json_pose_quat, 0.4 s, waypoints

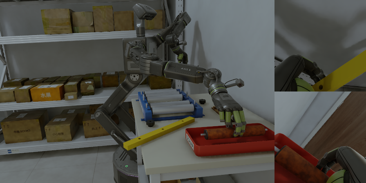R 567 -707 47, 12 -27 -95, 37 -88 30, 29, tips 16 24 124, 23 68 125, 6 68 125, -10 43 56, -22 42 51. L 300 110 149, 0 -1 -100, -54 -84 1, 23, tips 15 -28 124, 24 -66 126, 7 -66 125, -10 -43 56, -22 -42 51. Base. Camera 468 -1407 380, -32 91 -27, 95 32 -5
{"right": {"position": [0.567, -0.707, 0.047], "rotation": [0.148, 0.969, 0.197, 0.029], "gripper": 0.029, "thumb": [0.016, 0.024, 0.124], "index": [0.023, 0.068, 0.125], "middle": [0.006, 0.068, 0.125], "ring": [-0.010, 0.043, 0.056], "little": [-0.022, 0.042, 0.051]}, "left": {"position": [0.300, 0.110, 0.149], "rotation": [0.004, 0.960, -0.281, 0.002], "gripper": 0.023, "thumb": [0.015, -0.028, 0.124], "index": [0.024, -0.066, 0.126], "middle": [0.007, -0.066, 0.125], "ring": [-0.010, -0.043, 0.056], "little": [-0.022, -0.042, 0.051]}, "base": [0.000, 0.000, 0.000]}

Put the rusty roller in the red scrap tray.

{"right": {"position": [0.566, -0.706, 0.027], "rotation": [0.147, 0.969, 0.197, 0.030], "gripper": 0.015, "thumb": [0.019, 0.058, 0.111], "index": [0.021, 0.052, 0.120], "middle": [0.005, 0.050, 0.117], "little": [-0.021, 0.041, 0.052]}, "left": {"gripper": 0.008, "thumb": [0.017, -0.049, 0.118], "index": [0.022, -0.055, 0.123], "middle": [0.007, -0.057, 0.121]}}
